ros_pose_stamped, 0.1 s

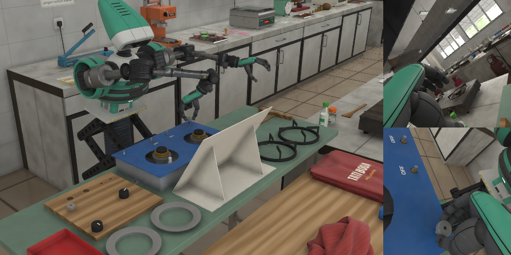R 460 37 111, 0 0 -100, -76 -65 0, 20, tips 15 29 124, 24 64 125, 6 64 125, -10 43 56, -22 42 51. L 545 514 226, 64 31 -71, -63 -33 -71, 73, tips 15 -3 125, 21 -91 126, 4 -91 125, -12 -91 122, -27 -91 108. Base. Camera 1688 -1382 872, -60 70 -40, 76 65 0
right_pose: {position: {x: 0.4597, y: 0.0365, z: 0.1105}, orientation: {x: 0.909, y: -0.416, z: 0.001, w: 0.002}}
right_gripper: {position: 0.0197}
right_thumb: {thumb_x: 0.0154, thumb_y: 0.0293, thumb_z: 0.1242}
right_index: {index_x: 0.0237, index_y: 0.0644, index_z: 0.1252}
right_middle: {middle_x: 0.0063, middle_y: 0.0635, middle_z: 0.1247}
right_ring: {ring_x: -0.0101, ring_y: 0.0427, ring_z: 0.0560}
right_little: {little_x: -0.0220, little_y: 0.0417, little_z: 0.0511}
left_pose: {position: {x: 0.5447, y: 0.5144, z: 0.2259}, orientation: {x: -0.788, y: 0.482, z: -0.205, w: 0.324}}
left_gripper: {position: 0.0733}
left_thumb: {thumb_x: 0.0149, thumb_y: -0.0029, thumb_z: 0.1245}
left_index: {index_x: 0.0213, index_y: -0.0913, index_z: 0.1259}
left_middle: {middle_x: 0.0043, middle_y: -0.0911, middle_z: 0.1255}
left_ring: {ring_x: -0.0124, ring_y: -0.0914, ring_z: 0.1215}
left_little: {little_x: -0.0270, little_y: -0.0913, little_z: 0.1084}
base: {forward: 0.0000, left: 0.0000, turn_left: 0.000}

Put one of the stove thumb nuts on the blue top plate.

right_pose: {position: {x: 0.4593, y: 0.0367, z: 0.1101}, orientation: {x: 0.910, y: -0.416, z: 0.000, w: 0.000}}
right_gripper: {position: 0.0048}
right_thumb: {thumb_x: 0.0185, thumb_y: 0.0543, thumb_z: 0.1152}
right_index: {index_x: 0.0213, index_y: 0.0492, index_z: 0.1202}
right_middle: {middle_x: 0.0060, middle_y: 0.0534, middle_z: 0.1206}
right_ring: {ring_x: -0.0105, ring_y: 0.0421, ring_z: 0.0564}
right_little: {little_x: -0.0216, little_y: 0.0417, little_z: 0.0513}
left_pose: {position: {x: 0.5447, y: 0.5146, z: 0.2257}, orientation: {x: -0.788, y: 0.482, z: -0.205, w: 0.324}}
left_gripper: {position: 0.0732}
left_thumb: {thumb_x: 0.0149, thumb_y: -0.0031, thumb_z: 0.1245}
left_index: {index_x: 0.0213, index_y: -0.0911, index_z: 0.1259}
left_middle: {middle_x: 0.0044, middle_y: -0.0910, middle_z: 0.1255}
left_ring: {ring_x: -0.0125, ring_y: -0.0910, ring_z: 0.1216}
left_little: {little_x: -0.0273, little_y: -0.0932, little_z: 0.1075}
base: {forward: -0.0001, left: 0.0001, turn_left: 0.000}
